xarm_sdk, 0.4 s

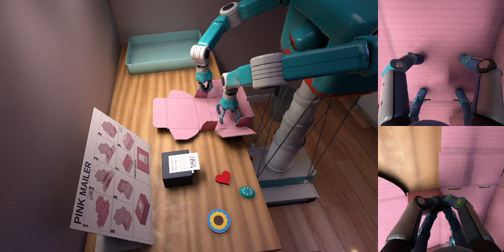R 473 -138 64, -13 -2 -99, -71 70 8, 2, tips 0 -7 123, 7 0 123, 0 8 123, -8 0 123. L 392 20 15, 1 0 -100, -69 -72 -1, 80, tips 0 47 124, 45 0 123, 0 -47 123, -48 0 123. Base. Camera 605 751 795, -2 -66 -75, -99 9 -6
right.set_servo_cartesian([472.7, -137.7, 64.1, 175.1, -6.1, -134.1])
right.set_gripper_position(16)
right.move_thumb(0.0, -7.4, 122.6)
right.move_index(7.1, 0.0, 123.1)
right.move_middle(0.0, 8.4, 122.6)
right.move_ring(-8.2, 0.0, 123.4)
left.set_servo_cartesian([391.8, 19.8, 14.9, -179.7, -0.1, -43.7])
left.set_gripper_position(539)
left.move_thumb(0.0, 46.6, 123.5)
left.move_index(45.0, 0.0, 123.0)
left.move_middle(0.0, -46.8, 123.1)
left.move_ring(-47.7, 0.0, 122.8)
base.move(0.0, 0.0, 0.0)

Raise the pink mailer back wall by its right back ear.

right.set_servo_cartesian([437.2, -137.9, 51.7, 182.8, 1.9, -134.1])
right.set_gripper_position(0)
right.move_thumb(0.0, 22.9, 95.2)
right.move_index(-32.5, 0.0, 78.5)
right.move_middle(0.0, -30.1, 80.9)
right.move_ring(33.2, 0.0, 78.5)
left.set_servo_cartesian([390.6, 21.1, 3.6, -179.8, 0.5, -43.6])
left.set_gripper_position(538)
left.move_thumb(0.0, 46.8, 123.0)
left.move_index(50.7, 0.0, 124.0)
left.move_middle(0.0, -46.9, 122.7)
left.move_ring(-44.8, 0.0, 124.8)
base.move(0.1, 0.0, 0.0)
